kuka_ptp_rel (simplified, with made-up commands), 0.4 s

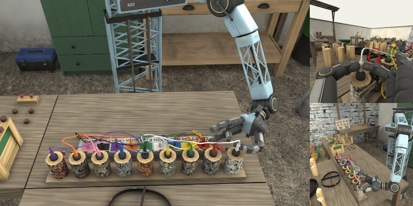R joints -33 90 -8 57 91 -81 57, 918 159 957, 60 -80 0, -80 -60 0, 4, tips 0 -15 157, 30 102 174, 0 12 160, -30 98 175. Torso joints 719. Camera 1418 -291 1751, -70 19 -69, 28 96 -1

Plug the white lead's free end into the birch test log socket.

PTP_REL {A1 0.08, A2 0.91, A3 0.12, A4 -1.03, A5 0.00, A6 -0.13, A7 -0.12}
GRIP(0.0)
